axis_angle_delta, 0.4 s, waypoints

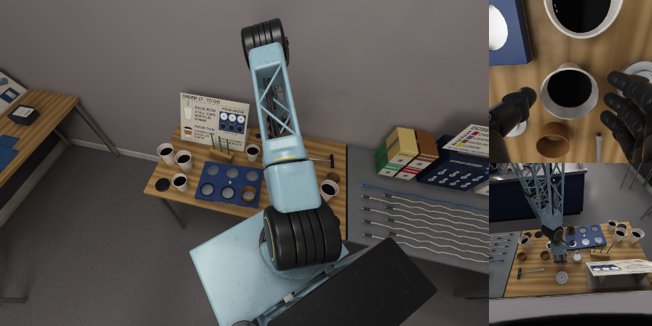R 569 -335 106, 1 -1 -100, 71 -71 1, 89, tips 0 -57 176, 30 55 178, 0 55 178, -30 55 178. Base. Camera 1 168 1176, 47 -26 -84, -49 -87 0

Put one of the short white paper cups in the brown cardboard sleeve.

position: 0.0 0.0 -1.0; rotation: -0.48 -0.88 0.05 0.2; gripper: 6.7; thumb: 0.0 1.3 0.0; index: 0.0 -1.3 0.0; middle: 0.0 -1.2 0.0; ring: 0.0 -1.3 0.0
base: 0.0 0.0 0.0
